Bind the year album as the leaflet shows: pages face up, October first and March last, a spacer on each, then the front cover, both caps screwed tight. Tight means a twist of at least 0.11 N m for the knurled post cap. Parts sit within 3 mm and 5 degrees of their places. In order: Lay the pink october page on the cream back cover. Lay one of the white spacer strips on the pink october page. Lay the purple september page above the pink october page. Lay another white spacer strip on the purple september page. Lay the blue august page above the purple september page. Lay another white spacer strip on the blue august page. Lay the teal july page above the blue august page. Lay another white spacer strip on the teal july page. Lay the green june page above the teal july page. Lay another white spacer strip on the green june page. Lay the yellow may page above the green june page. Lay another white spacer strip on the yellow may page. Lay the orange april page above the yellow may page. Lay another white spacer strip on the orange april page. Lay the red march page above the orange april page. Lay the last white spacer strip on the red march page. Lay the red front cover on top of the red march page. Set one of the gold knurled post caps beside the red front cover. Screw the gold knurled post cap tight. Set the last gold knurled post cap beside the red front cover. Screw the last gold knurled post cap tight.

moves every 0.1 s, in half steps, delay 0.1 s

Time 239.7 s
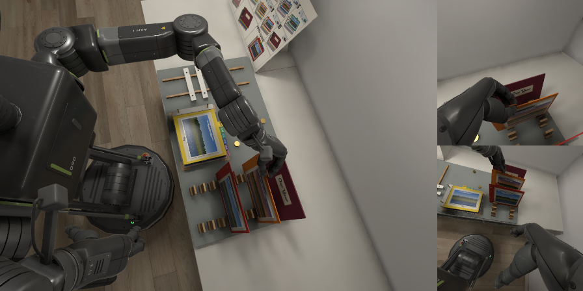C571 R454623245459588526589544491096t515488623i523606624m506606625r490540566l478539560e428602167 L547651283503586449404487474000t515459624i524447625m506447624r490460561l479460555e491626372

L501430524
L499420538m500506497r500499497l500499498
L496414556
L493412568e484458541
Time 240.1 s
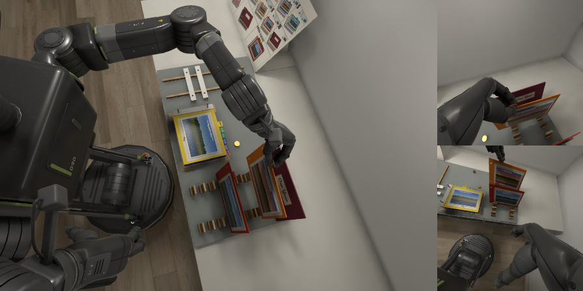C571 R454623245459588526589544491096t515488623i523606624m506606625r490540566l478539560e428602167 L547636290503586449404488474000t515459624i524448625m506447624r490459557l478459553e490619375

L489412576r500499499l500499498e480456545
L489416578500502502500
L489422574498502506500
L493434568496500512500r499499499
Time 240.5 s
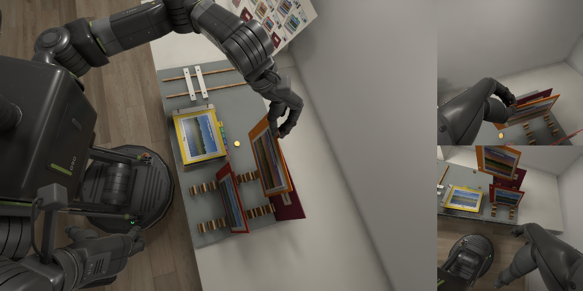C571 R454623245460588526589544491096t515488623i523606624m506606625r490540566l478539560e428603167 L545619305501586449404486475000t515459624i524448625m506447624r490458557l478458551e485612384

L494454558495500520500
L498468552493500526500
L500484542491502532500
L499492536489502536500
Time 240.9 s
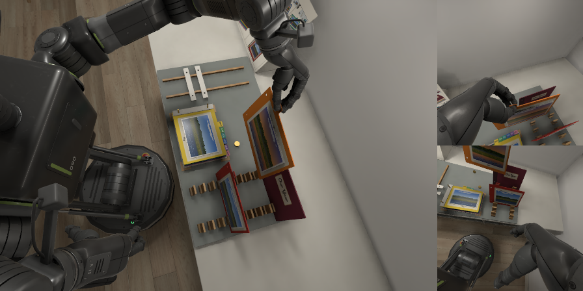C571 R454623245459588526589544491096t515488623i523606624m506606625r490540566l478539560e428603167 L545612315486582445408468476000t515459624i524448625m506447624r490458556l478458551e484609385

L495502534489502538500
L495512534489500538500
L493522532489500536500
L491532532489502538500
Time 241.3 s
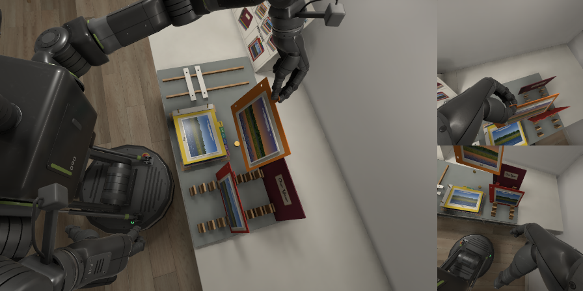C571 R454623245459588526589544491096t515488623i523606624m506606625r490540566l478539560e428603167 L543614322465571439420443480000t515459624i524448625m506447624r490458556l478458551e485609383

L489540532489502538500
L487544531489502538500
L483550531489502538500e498524508
L479556529489502538500e497520514
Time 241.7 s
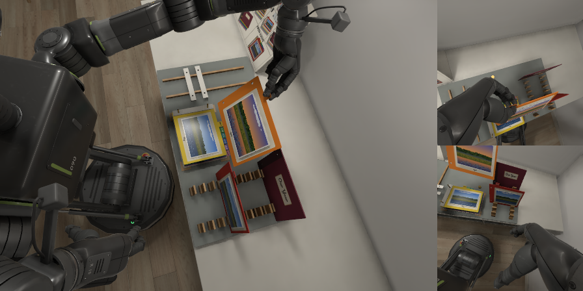C571 R454623245459588526589544491096t515488623i523606624m506606625r490540566l478539560e428603167 L540623328447554435438422486000t515459624i524448625m506447624r490458556l478458551e486614383

L475562529489500538500e497530518
L473566527489500538500e495538518
L469574527489500538500e495542522
L467576523487502539500e493548520
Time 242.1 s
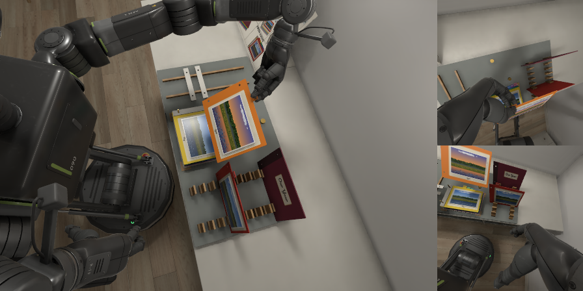C571 R454623245460588526589544491096t515488623i523606624m506606625r490540566l478539560e428603167 L535636333435532431462408493000t515460624i524448625m506447624r490458556l478458551e485621388

L461582522487502539500
L457588522489502538500
L453594522489502538500
L451598518489502536500
